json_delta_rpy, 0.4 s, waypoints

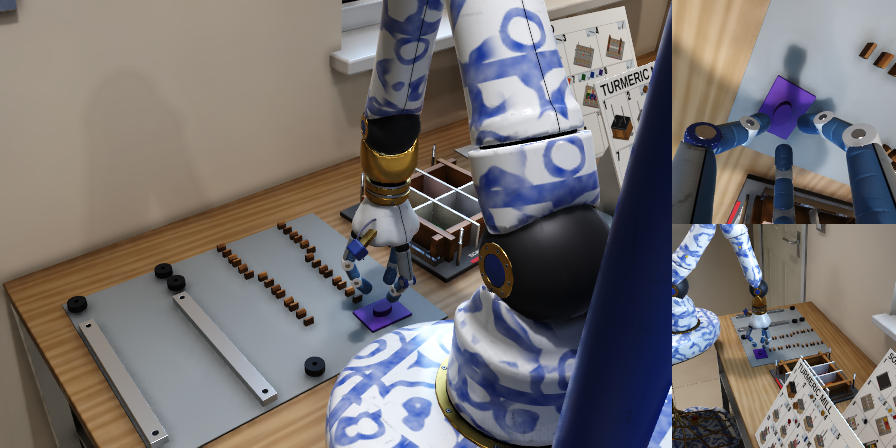R 348 -146 59, -1 0 -100, 97 -25 -1, 29, tips 0 -23 146, 19 12 146, -19 11 146. Base. Camera -131 470 662, 57 -62 -54, -73 -68 1

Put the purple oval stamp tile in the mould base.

{"arm": {"position": {"x": -1.0, "y": -1.5, "z": -35.2}, "rotation": {"roll": 0.3, "pitch": -0.4, "yaw": 0.5}, "index": {"index_x": -0.4, "index_y": -0.4, "index_z": -0.1}, "middle": {"middle_x": -0.2, "middle_y": 0.0, "middle_z": 0.5}}}
